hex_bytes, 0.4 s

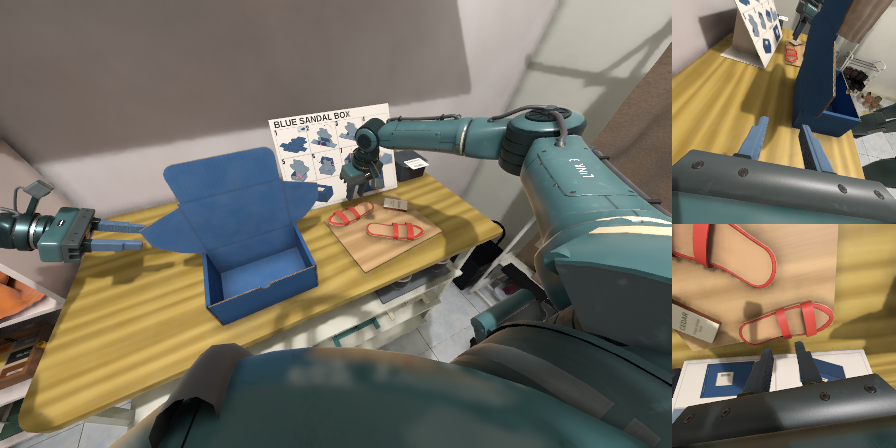R 59 427 556, -12 97 19, -84 0 -54, 31. L -436 367 326, 79 50 36, 43 -2 -90, 44. Base. Head -25 45. Camera 524, 0 71 71, 100 0 0

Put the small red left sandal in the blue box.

8A8851A3E7E36F376CB7F8008008008008008009A9800800800800800
